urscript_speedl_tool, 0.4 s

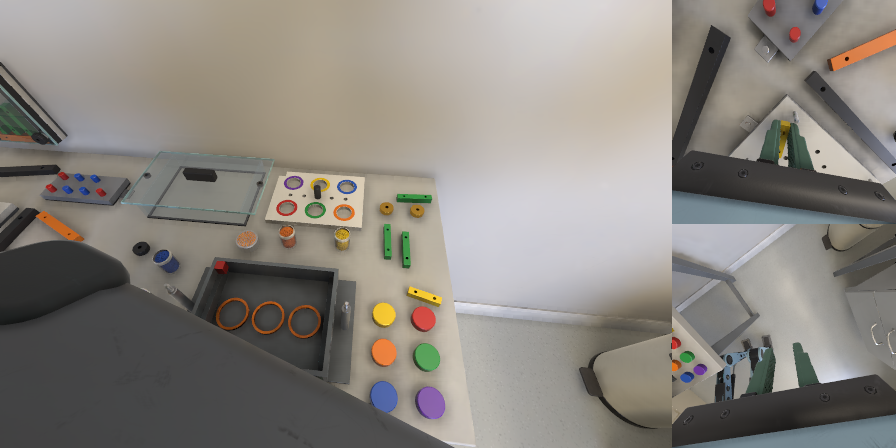R 429 249 -10, 0 100 0, 91 0 -40, 26. L -677 384 339, 0 100 0, 40 0 -91, 12. Base. Camera 431, 0 80 60, 100 0 0

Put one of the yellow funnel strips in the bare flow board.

speedl(in_tool([0.000, 0.000, 0.000, 0.00, 0.00, 0.00]), a=5) # right
rq_move(195) # right
speedl(in_tool([0.000, 0.000, 0.021, 0.00, 0.00, 0.00]), a=5) # left
rq_move(238) # left
set_base([0.000, 0.000, 0.000])
